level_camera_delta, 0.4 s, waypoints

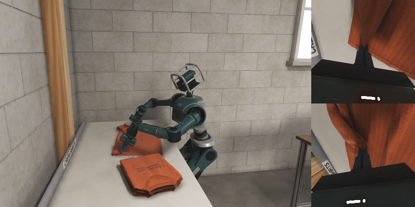R -223 679 1873, -52 85 -12, 81 53 26, 3. L -240 693 1458, -50 86 -3, 86 50 6, 3. Base. Camera 1527, 0 23 97, 100 0 0

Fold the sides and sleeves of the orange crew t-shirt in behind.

R493507500500500501498 L514503501499500500497 B500500500
